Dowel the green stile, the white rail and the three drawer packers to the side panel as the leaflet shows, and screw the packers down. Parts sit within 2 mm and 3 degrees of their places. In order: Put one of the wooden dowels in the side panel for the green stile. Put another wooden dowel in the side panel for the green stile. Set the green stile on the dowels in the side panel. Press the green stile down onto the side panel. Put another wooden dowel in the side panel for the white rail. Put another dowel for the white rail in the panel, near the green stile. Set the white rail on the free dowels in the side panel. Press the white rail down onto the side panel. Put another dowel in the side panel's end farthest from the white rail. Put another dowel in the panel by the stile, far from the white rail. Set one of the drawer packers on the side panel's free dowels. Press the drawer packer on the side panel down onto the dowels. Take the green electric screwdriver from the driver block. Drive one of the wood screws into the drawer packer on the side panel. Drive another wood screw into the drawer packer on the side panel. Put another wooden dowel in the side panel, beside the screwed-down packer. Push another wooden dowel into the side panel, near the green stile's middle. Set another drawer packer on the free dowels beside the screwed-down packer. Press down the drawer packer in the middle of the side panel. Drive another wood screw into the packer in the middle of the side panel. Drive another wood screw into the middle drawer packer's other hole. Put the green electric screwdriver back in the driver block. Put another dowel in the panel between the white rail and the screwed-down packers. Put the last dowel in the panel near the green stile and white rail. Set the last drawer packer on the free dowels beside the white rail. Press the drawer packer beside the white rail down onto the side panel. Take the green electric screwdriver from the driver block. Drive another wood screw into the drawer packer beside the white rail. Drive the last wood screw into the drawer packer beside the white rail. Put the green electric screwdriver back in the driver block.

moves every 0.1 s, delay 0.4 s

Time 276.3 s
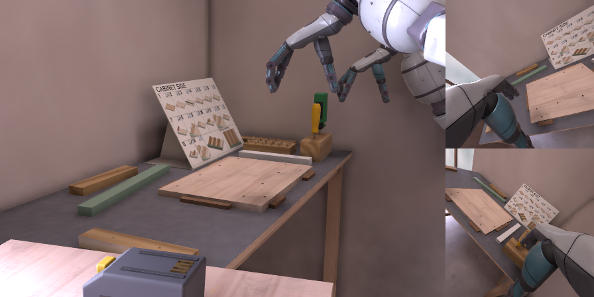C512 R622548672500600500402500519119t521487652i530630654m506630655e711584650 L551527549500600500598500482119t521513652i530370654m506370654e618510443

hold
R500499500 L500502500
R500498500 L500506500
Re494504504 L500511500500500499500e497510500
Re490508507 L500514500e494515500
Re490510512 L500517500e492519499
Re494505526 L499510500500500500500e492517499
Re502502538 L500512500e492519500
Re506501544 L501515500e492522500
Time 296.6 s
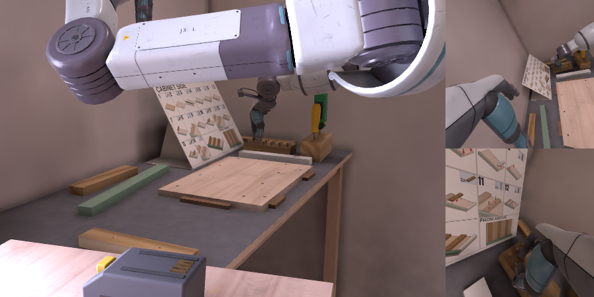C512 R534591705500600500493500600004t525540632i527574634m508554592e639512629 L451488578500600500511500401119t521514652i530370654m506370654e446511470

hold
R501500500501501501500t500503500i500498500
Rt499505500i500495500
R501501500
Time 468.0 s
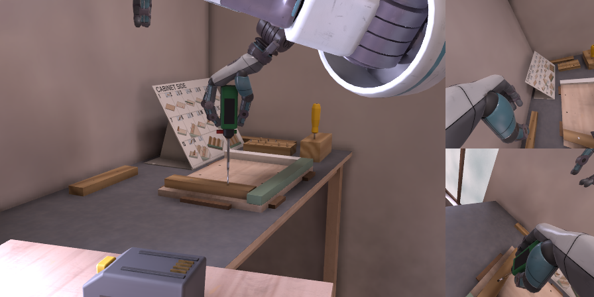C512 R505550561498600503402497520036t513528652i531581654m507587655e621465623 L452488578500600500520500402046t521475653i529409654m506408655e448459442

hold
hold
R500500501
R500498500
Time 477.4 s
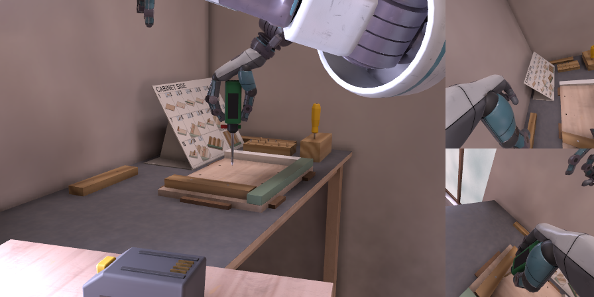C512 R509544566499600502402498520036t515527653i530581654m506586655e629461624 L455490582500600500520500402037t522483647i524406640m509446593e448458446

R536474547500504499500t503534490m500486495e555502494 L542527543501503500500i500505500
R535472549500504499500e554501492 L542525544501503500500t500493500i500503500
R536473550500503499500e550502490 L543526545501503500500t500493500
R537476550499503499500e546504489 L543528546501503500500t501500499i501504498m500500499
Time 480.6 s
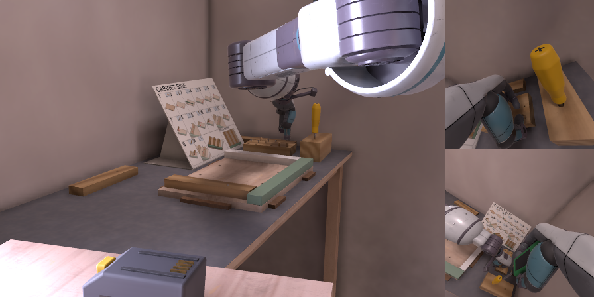C512 R589488674500600500411500545035t508528652i530579654m507588655e708465611 L559589693500600500494500400005t524460634i527423635m508446593e520516560

L499510500
L500505500
hold
hold
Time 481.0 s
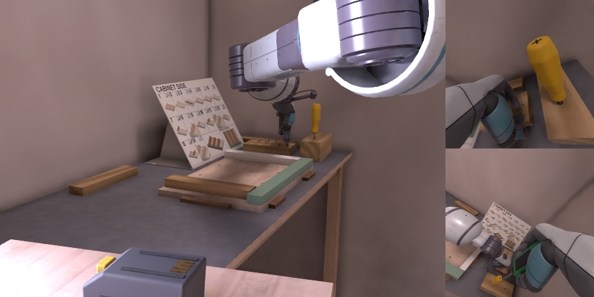C512 R589488674500600500411500545035t508528652i530579654m507588655e708465611 L559592693500600500495500400005t524460634i527423635m508446593e521518560

hold
Lt500498500i500501501
Lt500495500i500504501
Li501505500
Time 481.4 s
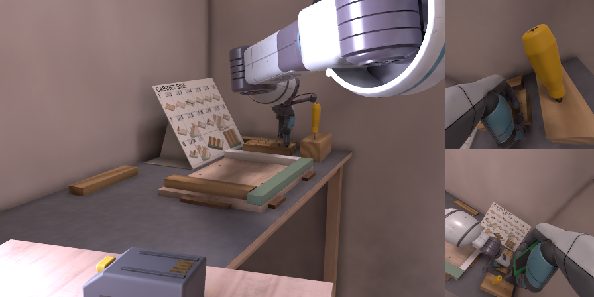C512 R589488674500600500411500545035t507528651i530579654m508588656e708465611 L559594693500600500495500400005t524460634i527423635m508446593e521519559

Lt500496500i501506500
Lt500497500i501505500
Lt500497500i500505500
Lt500496500i500505500
Lt500500499i500501500
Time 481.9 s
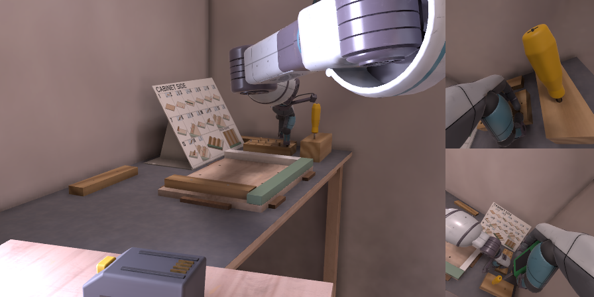C512 R589488674500600500411500545035t507528651i530579654m508588656e708465611 L559594693500600500495500400000t524456634i527427636m508446593e521519559

Lt500499498i500502498m500500499
Lt501497497i501503497m500501496
hold
Lm500500496
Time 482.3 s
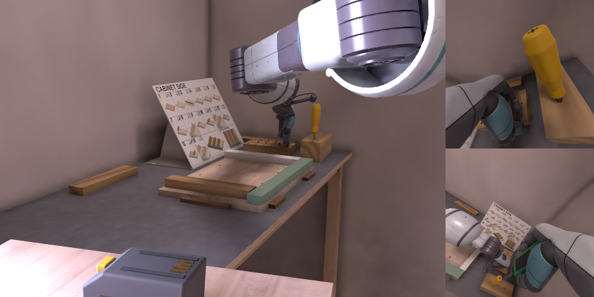C512 R589488674500600500411500545035t507528651i530579654m508588656e708465611 L559594693500600500495500400000t524453634i527432637m508446593e521519559

Lt500497499i500504498m500500496
Lm500500496
Lm500500496
hold
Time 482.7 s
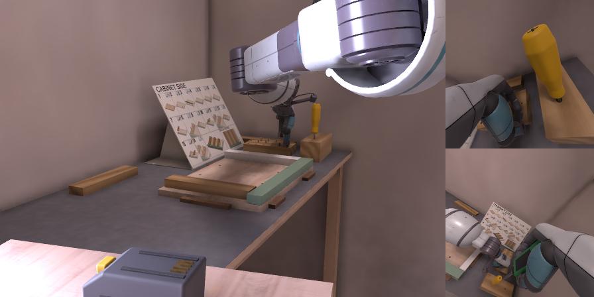C512 R589488674500600500411500545035t507528651i530579654m508588656e708465611 L559594693500600500495500400000t525454633i528432635m508446590e521519559

L500497499m500500497
L500494499
L500490500m500499498
L500488500
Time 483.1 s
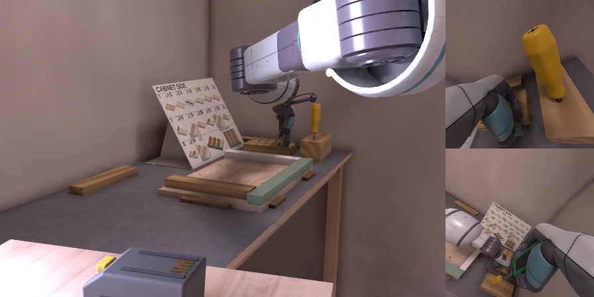C512 R589488674500600500411500545035t507528651i530579654m508588656e708465611 L559594693500600500495500400000t524454633i527432635m508446584e521519559

L500483500
L499480499
Rt507532492i499482494m499483494 L497475496e489484499
L491475490e479482494
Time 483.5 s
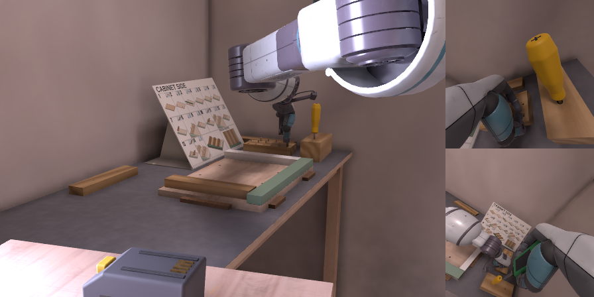C512 R589488674500600500411500545035t507528651i530579654m508588656e708465611 L559591693499600500495500400000t524454633i527433635m508445582e521518559

L478482476500499500500e459487483
L465495461499498500500e444495472
L456502453499498499500e437498464
L455502452499498499500e441498460
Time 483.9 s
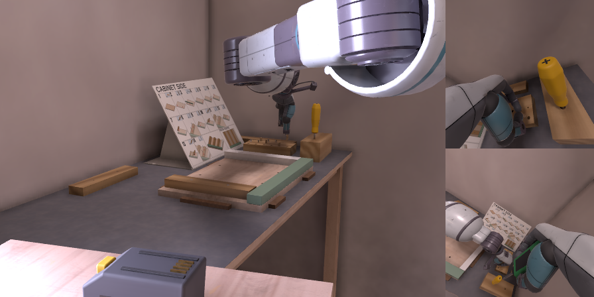C512 R589488674500600500411500545035t507528651i530579654m507588655e708465611 L558582692499600500495500400000t524454633i527433635m508445581e518514559

L456502451499498499500e446498459
L458501452499498499500e451497457
L458503452e455498456
L457503452498498500500e459498455
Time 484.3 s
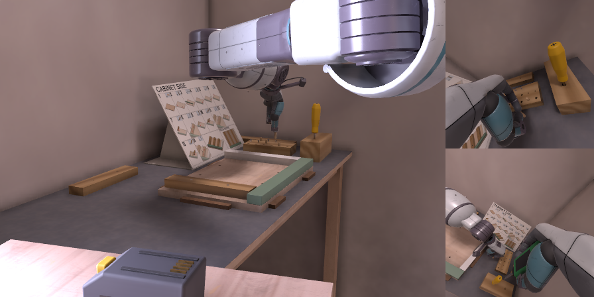C512 R589488674500600500411500545035t507527652i529579654m507587655e708465611 L544580676499600501498501400000t524454633i527433635m508445581e497510549

L456503452498498500500e461499453
L456502452499498500500e464498452
L457503452499498499500e467498450
L457502453499498499500e470497450
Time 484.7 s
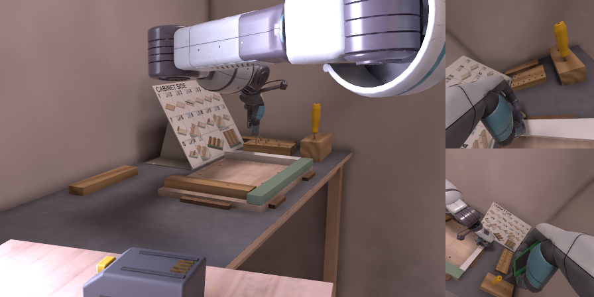C512 R589488674500600500411500545035t507527652i529579654m507587655e708465611 L527580656499600501500501400000t524454633i527433635m508445581e476509531

L457503452e473497449
L457503452499498500500e476497448
L457501453499498500500e479496447
L459504454499498500500e482497449
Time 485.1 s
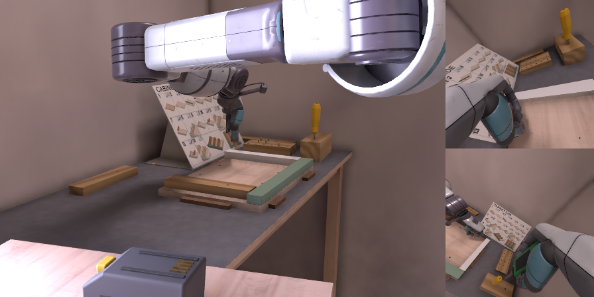C512 R589488674500600500411500545035t507527652i529579654m507587655e708465611 L509581637500600501504501400000t524454633i527433635m508445581e461508511

L468510465
L480515478
L491516491
L497513497499499500500
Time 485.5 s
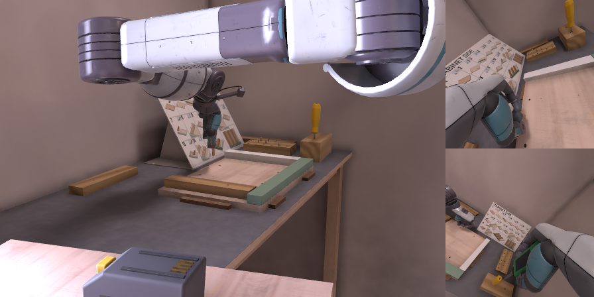C512 R589488674500600500411500545035t507527652i529579654m507587655e708465611 L491582617499600501506501400000t524454633i527433635m508445581e450507489

L500506500
hold
hold
hold
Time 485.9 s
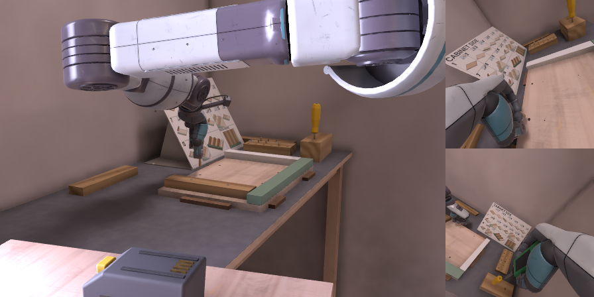C512 R589488674500600500411500545035t507527652i529579654m507587655e708465611 L484587609500600500507500400000t524454633i527433635m508445581e447509477

hold
L500505500500501500500
L500510500
L500512500
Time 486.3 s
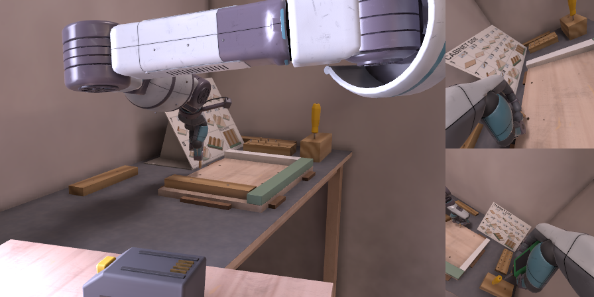C512 R589488674500600500411500545035t507527652i529579654m507587655e708465611 L484588609499600500508500400000t524454633i527433635m508445581e447510477

L499511500
L499508500
L500505500
L501503500
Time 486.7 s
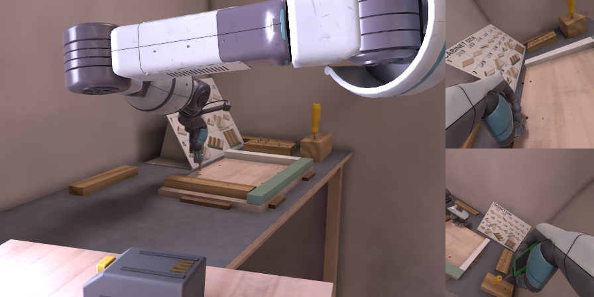C512 R589488674500600500411500545035t507527652i529579654m507587655e708465611 L484591609499600500507500400000t524454633i527433635m508445581e447511477

hold
hold
hold
L499499500e500497501
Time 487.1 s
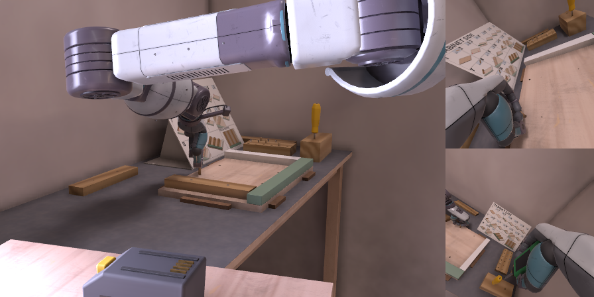C512 R589488674500600500411500545035t507527652i529579654m507587655e708465611 L483594609500600500507500400000t524454633i527433635m508445581e448512477

L499497499e499495500
L500496499
hold
L500499500
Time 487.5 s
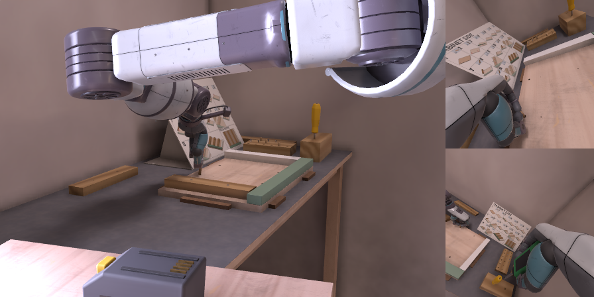C512 R589488674500600500411500545035t507527652i529579654m507587655e708465611 L484594609500600500507500400000t524454633i528433635m508445581e448513478

L500502500
L500504500
L500504500
hold
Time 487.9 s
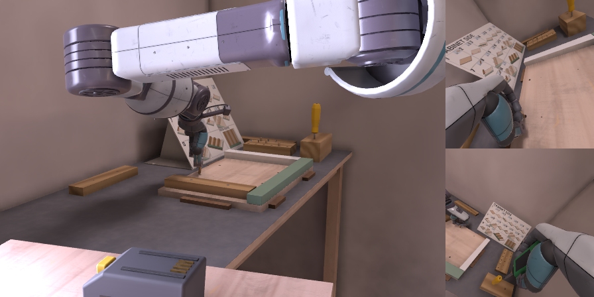C512 R589488674500600500411500545035t507527652i529579654m507587655e708465611 L484593609499600500507500400000t524454633i528433635m508445581e447511477

hold
hold
hold
L499499500
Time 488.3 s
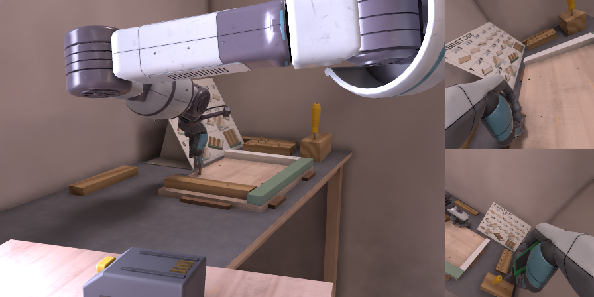C512 R589488674500600500411500545035t507527652i529579654m507587655e708465611 L484594609500600500507500400000t524454633i528433635m508445581e447512478

L499497500
L500494500
L501487499
L500482499
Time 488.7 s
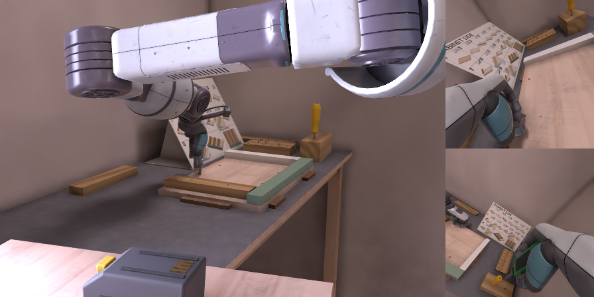C512 R589488674500600500411500545035t507527652i529579654m507587655e708465611 L484594609500600500507500400000t524454633i528433635m508445581e447512478

L500486500
L500495500
hold
hold
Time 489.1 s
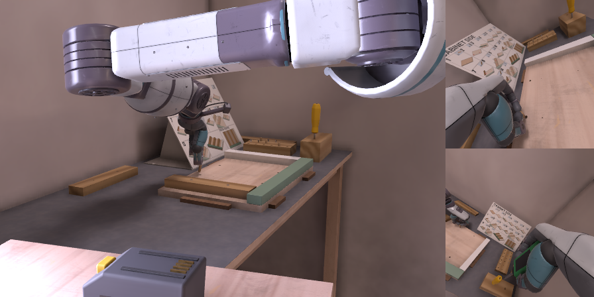C512 R589488674500600500411500545035t507527652i529579654m507587655e708465611 L484590608499600500507500400000t524454633i528433635m508445581e447511477

L499500500500500495500
L498500500500500491500
L497500500501499489500e499500494
L497500500501499490500
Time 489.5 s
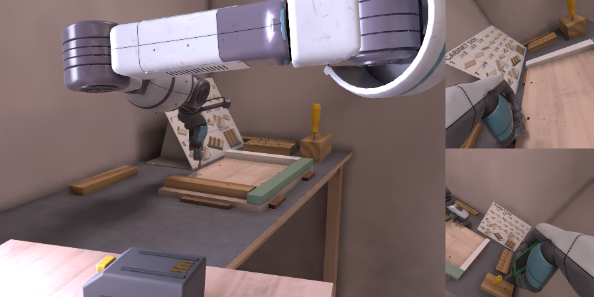C512 R589488674500600500411500545035t507527652i529579654m507587655e708465611 L483588609499600500507500400000t524454633i528433635m508445581e447510477

Rt506533491m500483493 L498500500500500494500
L500501500500500497500
L501500500
hold
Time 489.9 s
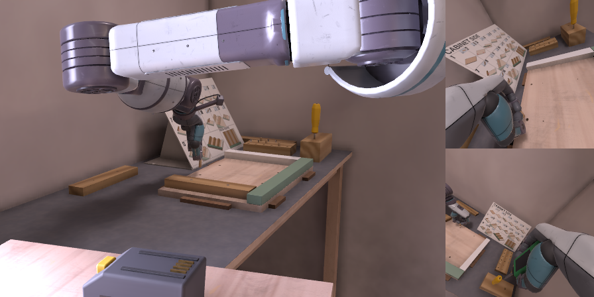C512 R589488674500600500411500545035t507527652i529579654m507587655e708465611 L483588609511599501508500400000t524454633i528433635m508445581e447510475

hold
hold
L500505500
L501510499500501501500
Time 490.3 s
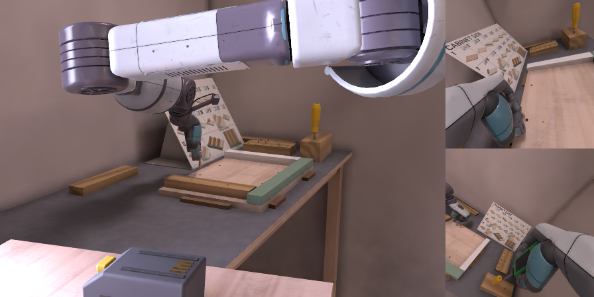C512 R589488674500600500411500545035t507527651i529579654m507587655e708465611 L483588609515599501508500400000t524454633i528433635m508445581e447510474

L501513499
L500511500
L499508500
L500505500
L500503500
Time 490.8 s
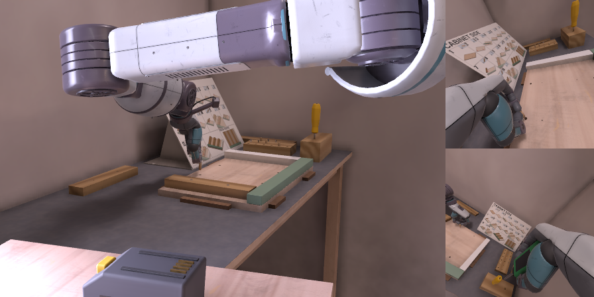C512 R589488674500600500411500545035t507527651i529579654m507587655e708465611 L483591608515599501507500400000t524454633i528433635m508445581e447511475

L500502499
Lt501496498i500502499m500500499
L500500500
hold
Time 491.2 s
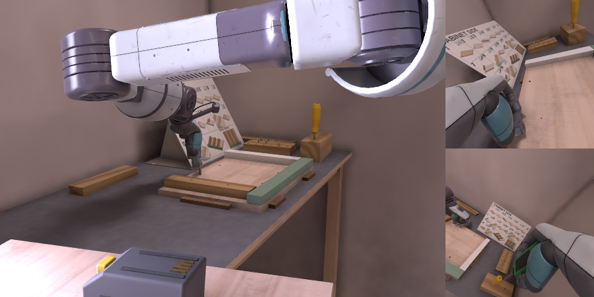C512 R589488674500600500411500545035t507527651i529579654m507587655e708465611 L483594609515599501507500400000t524454633i528433635m508445581e447513475

hold
L500503500t501495497i501504498m500500501
L500507499t502489494i502510495m500500502
L500510499t503482490i504516490m500500501
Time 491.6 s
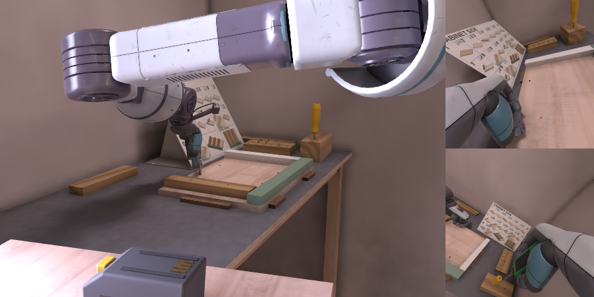C512 R589488674500600500411500545035t507527651i529579654m507587655e708465611 L483595609514599501507500400000t524453633i527433635m508445581e447513475

L501512499t503480489i504518489m500499499
L501513499m500499498
L501514499m500499498
L501514499m500500498
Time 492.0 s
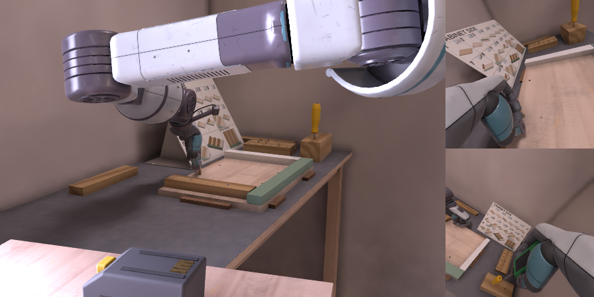C512 R589488674500600500411500545035t507527651i529579654m507587655e708465611 L483596609514599501507500400000t524453633i528432635m508445582e447514475

Li504519488
hold
hold
L501509499t501490495i502510495
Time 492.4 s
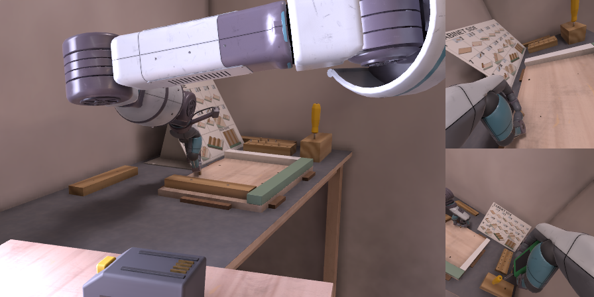C512 R589488674500600500411500545035t507527651i529579654m507587655e708465611 L483597609515599502507501400000t524453633i527432635m508444580e448515475

L501506499t499500500i500501500e500498502
L501503499t500501500i500499500
L501500499499500500500
L501496499t501502500i500498500
L501493499
L500491499t500505500i499495500m500500501
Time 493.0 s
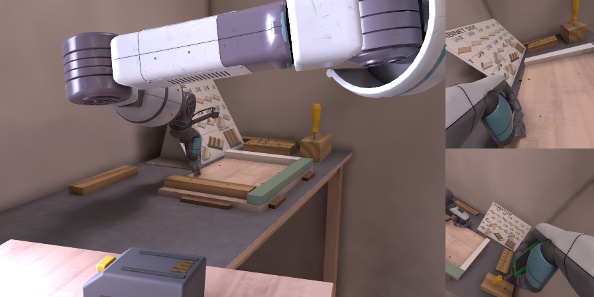C512 R589488674500600500411500545035t507527651i529579654m507587655e708465611 L483598609515599501507500400000t524453633i528432635m509444579e447515475

L500487500t500505500i499493500m500501506
L501481502m500502509
L505476507m500502509
L518481522500500501500m500500507e505491525
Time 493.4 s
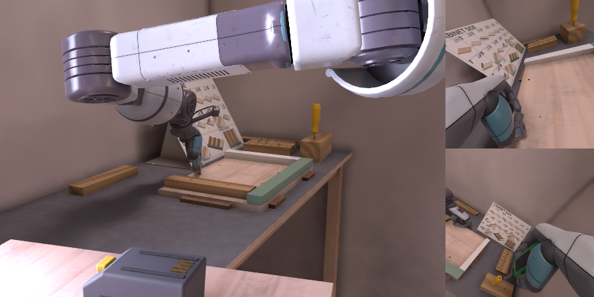C512 R589488674500600500411500545035t507527651i529579654m507587655e708465611 L483596609515599500507499400000t525455633i528430635m509444579e447514475

L532490538500500502500m500499505e512496545
L540496549499500503500e518500556
L541498551499500503500e521503557
L540498550500500503500e524502556
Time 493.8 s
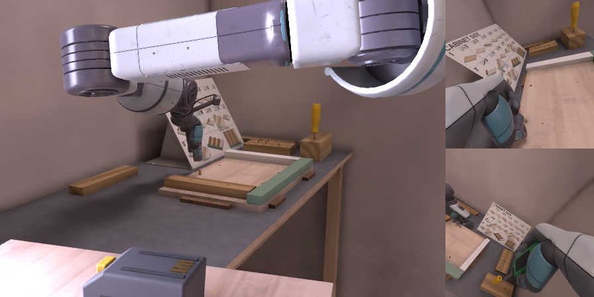C512 R589488674500600500411500545035t507527651i529578654m507587655e708465611 L485588611515599501507500400004t525460633i527424635m509447589e447511475

L540498548501500503500e527502554
L540496548501499503500e531500553
L541496548501499503500e534501552
L540497549501500503500e537501551
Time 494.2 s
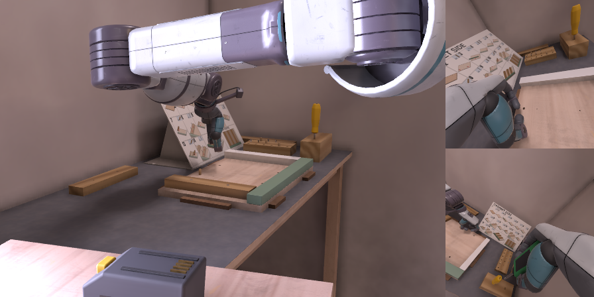C512 R589488675500600500411500545035t507527651i529578654m507587655e708465611 L500586630511599499507499400005t525460633i527423635m509446592e453510496

L540498550501500503500e540501550
L540498550501500503500e544500549
L540498549501500504500e548500547
L540497549501500504500e553500545
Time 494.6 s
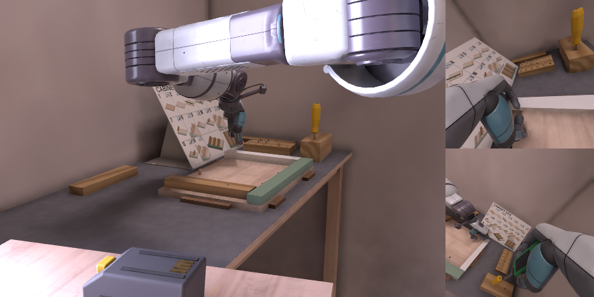C512 R589488674500600500411500545035t507527651i529578654m507587655e708465611 L516584650508600499508499400005t525460633i527423635m509446592e466511518

L540497549501500503500e557500543
L541498549501500503500e563501541
L539500547502500503500e565503537
L530506537502500503500
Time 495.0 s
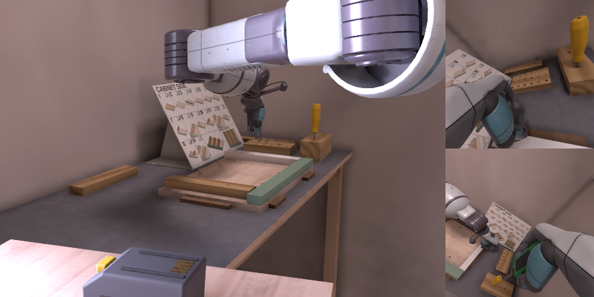C512 R589488674500600500411500545035t506527651i529578654m507587655e708465611 L533584671504600499507499400005t525460633i527423635m509446592e484511539

L518513523
L507515511
L501511504
L499507500
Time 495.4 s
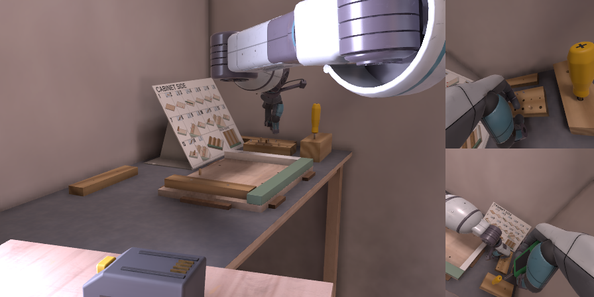C512 R589488674500600500411500545035t506527651i529578654m507587655e708465611 L549583691501600499507499400005t525460633i527423635m509446592e510511556

hold
L500500500
hold
hold
